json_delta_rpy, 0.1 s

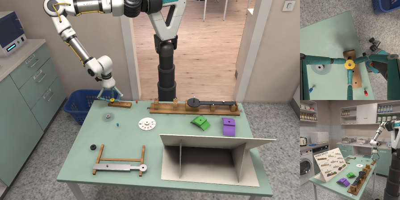R 114 -432 18, 0 0 -100, -28 96 0, 25, tips 0 -20 166, 16 9 167, -17 9 167. Base. Camera 1171 -495 877, -74 22 -64, 34 94 -7

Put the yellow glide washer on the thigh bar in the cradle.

{"arm": {"position": {"x": 16.1, "y": 14.8, "z": 6.8}, "rotation": {"roll": 0.0, "pitch": 0.0, "yaw": 1.9}, "grip": 0.06}}
